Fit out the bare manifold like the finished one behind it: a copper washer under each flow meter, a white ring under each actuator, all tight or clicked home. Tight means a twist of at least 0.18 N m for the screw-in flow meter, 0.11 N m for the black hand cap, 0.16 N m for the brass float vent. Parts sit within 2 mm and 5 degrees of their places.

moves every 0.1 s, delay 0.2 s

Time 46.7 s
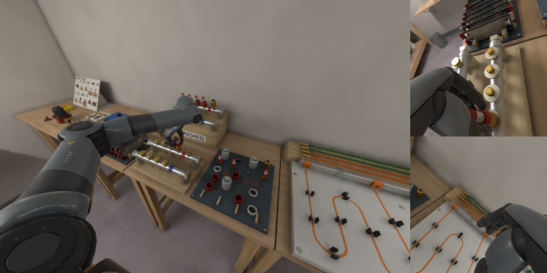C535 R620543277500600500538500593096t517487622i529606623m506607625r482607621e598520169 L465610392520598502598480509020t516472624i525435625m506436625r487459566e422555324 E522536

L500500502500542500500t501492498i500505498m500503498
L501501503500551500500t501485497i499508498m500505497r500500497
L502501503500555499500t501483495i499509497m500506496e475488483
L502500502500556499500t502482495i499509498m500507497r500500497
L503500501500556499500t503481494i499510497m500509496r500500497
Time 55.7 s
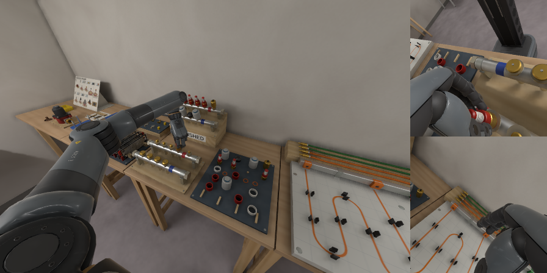C535 R620543277500600500538500593096t517487622i529606623m506607625r482607621e598520169 L466611392492598518457480588017t518471623i525438625m506438624r487458556e429556327 E522536

L499499501501516501500
L500499501501506501500t500482495i499512496m500508497r500499500
Lt500484496i499511497m500507498
Lt499487497i499510497m500506498
Lt500488497i499509498m500505498
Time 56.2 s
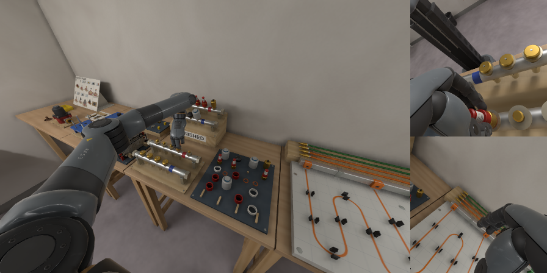C535 R620542277500600500538500593096t517487622i529606623m506607625r482607621e598520169 L466611392501598519503481598017t518471623i525438625m506438624r486458556e434556328 E522536

L500500501501499501500t500496499i500503499m500502499
L500500501501496501500t500501500i500500499m500499500
L501500501501485501500i500499500m500499500
L501500501501473500500t500502500i500499500m500498500
L501500501501460500500t500502500i500498500m500497500
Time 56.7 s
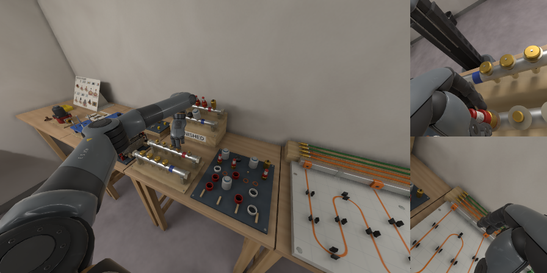C535 R620542277500600500538500593096t517487622i529606623m506607625r482607621e598520169 L466611392500598520501480598019t517472624i525437625m506437625r486457556e433556328 E522536

L501500501500450500500t501504500i500498500m500496500e480496493
L502500501500447500500t500502500i500497500
L501500501500446500500m500498500
L500500501500446500500r500502504
L500499501500445500500i500499499m500499500r500501505
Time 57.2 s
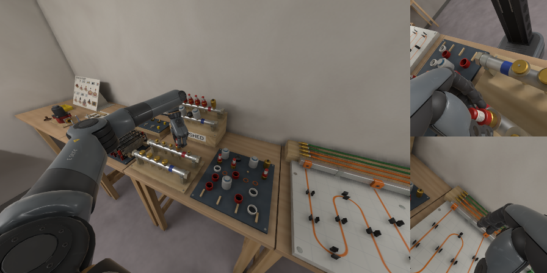C535 R620542277500600500538500593096t517487622i529606623m506607625r482607621e598520169 L466610393485598514432479570026t518476624i525433625m506433625r486457556e425554325 E522536

L500499501501446500500r500501505e469487479
L499500501501446500500r500501506
L499501501501446500500
L499501501501447500500r500501504
L499500501501449500500
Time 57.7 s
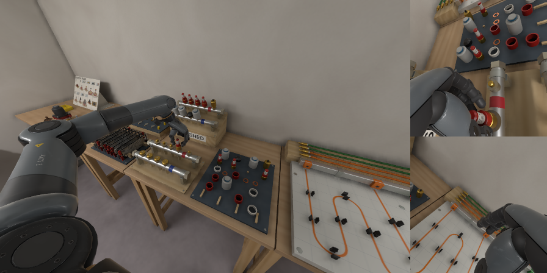C535 R620542277500600500538500593096t517487622i529606623m506607625r482607621e598520169 L466611393480598495405479478028t517476624i526431624m506432625r487459562e410550316 E522536

L498501500500449500500
L498501500500447500500
L498500501501446500500e501499501
L498500501501445500500
L498500500500446500500
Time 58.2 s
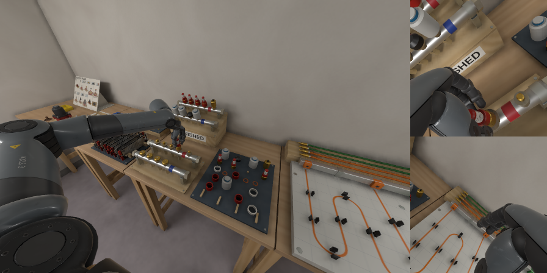C535 R620542277500600500538500593096t517487622i529606623m506607625r482607621e598520169 L466611393493598480467479408028t517476624i526431624m506432625r487460566e403547310 E522536

L498500500500446500500e517505515
L499500500500446501500
L499500499500445501500
L499499498500445500500
L499500498499445500500
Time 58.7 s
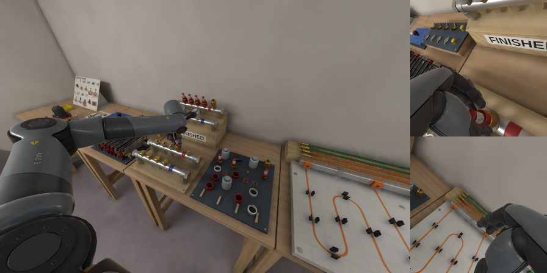C535 R620542277500600500538500593096t517487622i529606623m506607625r482607621e598520169 L465610393514598485563480425028t517476624i526431624m506432625r487460566e410549316 E522536

L500501498499446501500e528507516
L501500498499455501500
L501500498499468500500
L501501498500482500500
L500500499500493500500
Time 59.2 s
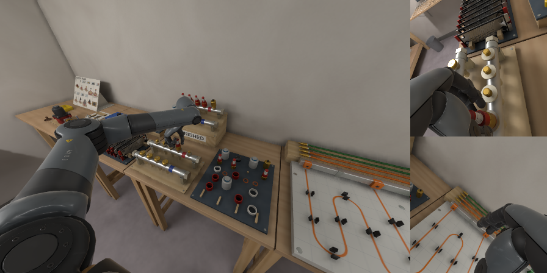C535 R620543277500600500538500593096t517487622i529606623m506607625r482607621e598520169 L465611393520598503597480511028t517476624i526431624m506432625r487460566e423553324 E522536

hold
hold
Lt499498500m500502500
Lt499495500i500504500m500505500
L500499500t500495500m500505500
